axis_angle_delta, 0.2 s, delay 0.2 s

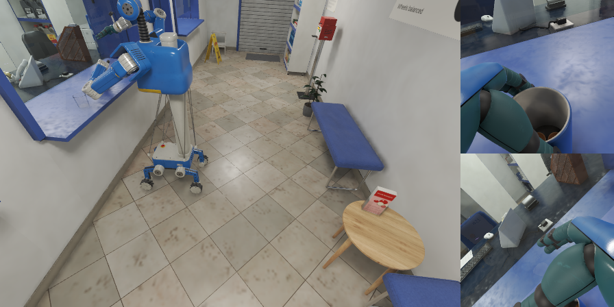R 469 -168 1273, 63 69 -35, 64 -72 -28, 96, tips 15 -12 123, 21 106 124, 4 106 125. L 556 -144 941, 6 -48 -87, -100 -9 -2, 79, tips 15 6 125, 22 -87 125, 4 -88 125. Base. Camera -588 1498 1665, 2 -75 -66, -100 -6 4

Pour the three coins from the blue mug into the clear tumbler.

right position: 0.0 0.0 0.0; rotation: -0.71 -0.71 0.01 0.1
left position: -0.1 0.9 3.2; rotation: 0.09 0.99 0.05 0.1; gripper: 5.7; thumb: 0.1 -3.9 0.1; index: -0.1 2.9 -0.4; middle: 0.0 1.7 -0.3
